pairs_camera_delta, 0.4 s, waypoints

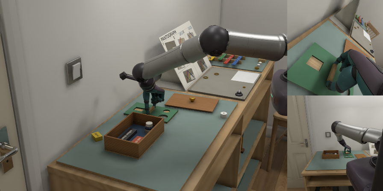R 34 55 1705, 2 92 40, 44 -37 82, 34, tips 15 12 124, 15 79 125, 6 44 73, -10 40 65, -21 39 59. Base. Camera 768, -2 -92 -40

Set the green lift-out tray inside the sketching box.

position x=-1 y=-11 z=-8 rotation rx=+0.0 ry=-1.6 rz=-0.7 grip=-16 thumb thumb_x=+0 thumb_y=+14 thumb_z=-2 index index_x=+1 index_y=-13 index_z=-2 middle middle_x=+0 middle_y=+0 middle_z=-4 ring ring_x=+0 ring_y=+0 ring_z=-5 little little_x=+1 little_y=+1 little_z=-4
